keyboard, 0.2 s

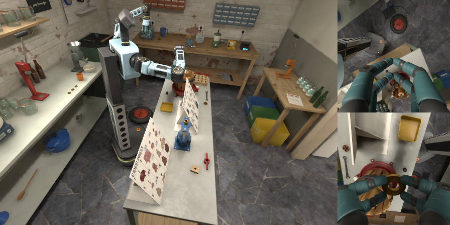R 116 740 1381, 0 100 0, -100 0 -2, 21, tips 19 -18 108, 19 19 109, -19 20 109, -19 -21 109. L -180 529 1736, 0 100 0, 62 0 78, 0, tips 19 5 130, 19 -8 131, -19 -7 130, -19 7 130. Base. Camera 1022, 4 66 75, 100 -6 0

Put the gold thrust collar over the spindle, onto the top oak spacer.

R> d32 r10 w44 x15
